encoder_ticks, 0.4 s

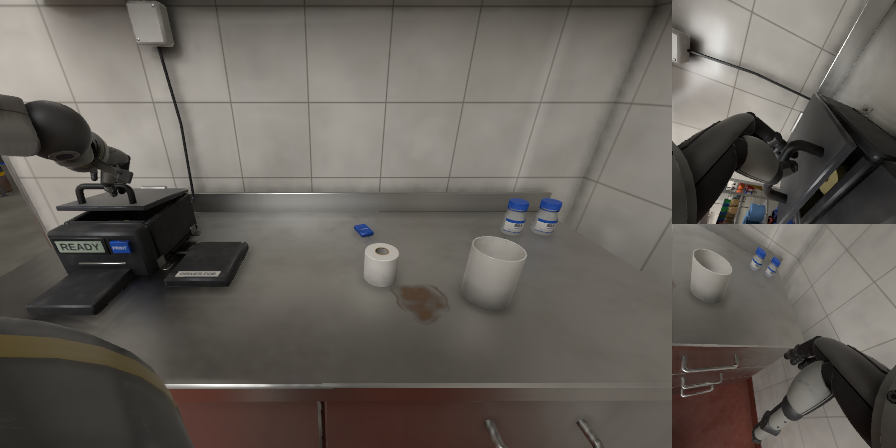R joints 126 41 -64 124 -105 107 -105, 603 -99 166, -7 0 -100, 100 0 -7, 81, tips 13 -10 103, 18 89 104, 3 90 105, -11 90 102, -24 88 86. L joints 79 137 -65 110 55 -43 51, 366 736 159, -12 49 -86, -67 -68 -29, 2, tips 14 -32 104, 21 -44 106, 3 -48 104, -11 -48 101, -23 -42 92. Torso joints 125. Camera 304 66 342, 63 63 -45, 71 -71 0
3485,2514,1323,3455,849,3261,857,81,13,-10,103,18,89,104,3,90,105,-11,90,102,-24,88,86,2951,3611,1310,3295,2677,1557,2631,2,14,-32,104,21,-44,106,3,-48,104,-11,-48,101,-23,-42,92,125

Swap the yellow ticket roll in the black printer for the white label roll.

3483,2516,1323,3456,849,3259,857,81,13,-10,103,18,89,104,3,90,105,-11,90,102,-24,88,86,2847,3588,1441,3152,2870,1540,2459,0,15,-53,94,16,-29,100,4,-45,103,-11,-49,101,-23,-42,92,125
